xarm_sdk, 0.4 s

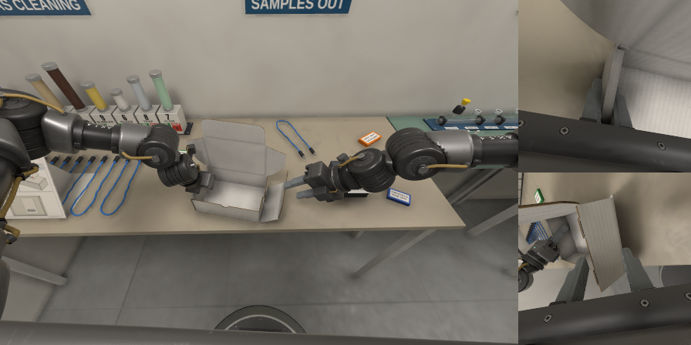R 468 -88 121, 24 67 -70, -12 -70 -71, 45. L 553 203 26, 47 -8 -88, -17 -99 0, 9. Base. Head 2 49. Camera 124 1 592, 65 2 -76, 4 -100 0
right.set_servo_cartesian([467.6, -88.1, 120.6, -134.7, -4.9, -14.5])
right.set_gripper_position(348)
left.set_servo_cartesian([553.5, 203.1, 26.5, -179.9, -28.7, -9.6])
left.set_gripper_position(69)
base.move(0.0, 0.0, 0.0)
head.move(2.0, 49.4)

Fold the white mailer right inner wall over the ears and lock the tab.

right.set_servo_cartesian([465.9, -105.1, 60.4, -134.7, -3.6, -13.3])
left.set_servo_cartesian([553.6, 203.9, 12.6, -179.9, -28.1, -9.5])
left.set_gripper_position(0)
